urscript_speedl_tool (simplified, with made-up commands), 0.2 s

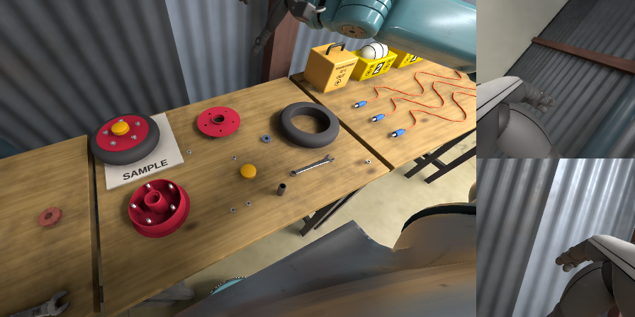R 27 171 488, -64 70 33, -21 -56 80, 96, tips 15 -12 123, 21 106 124, 4 106 125. L -552 -96 73, -34 -2 94, 91 26 34, 96, tips 15 12 123, 21 -106 124, 4 -106 125. Base. Head -25 54. Camera 535, 0 81 59, 100 0 0

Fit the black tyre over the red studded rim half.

right: speedl(in_tool([-0.371, -0.187, -0.009, 0.17, -0.83, -0.11]), a=5)
right: rq_move(0)
right: set_thumb([0.000, 0.000, 0.000])
right: set_index([0.000, 0.000, 0.000])
right: set_middle([0.000, 0.000, 0.000])
left: speedl(in_tool([0.000, 0.000, 0.000, 0.00, 0.00, 0.00]), a=5)
left: rq_move(0)
left: set_thumb([0.000, 0.000, 0.000])
left: set_index([0.000, 0.000, 0.000])
left: set_middle([0.000, 0.000, 0.000])
set_base([0.000, 0.000, 0.00])
set_head([0.00, 0.00])
